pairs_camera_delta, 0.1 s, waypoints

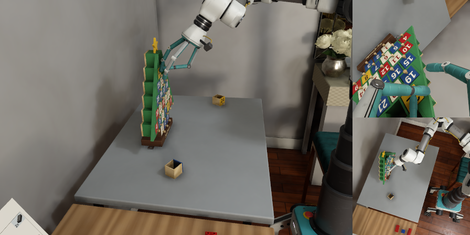R -28 -151 1084, -54 77 34, -84 -43 -34, 61, tips 0 30 179, 33 18 199, -35 25 200. Camera 653, -5 -88 -47

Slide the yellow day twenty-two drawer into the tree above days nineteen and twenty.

position x=+24 y=+50 z=-21 rotation rx=+0.8 ry=-7.3 rz=-6.9 grip=-1 thumb thumb_x=+0 thumb_y=+0 thumb_z=+0 index index_x=+0 index_y=+0 index_z=+0 middle middle_x=+1 middle_y=-2 middle_z=+0
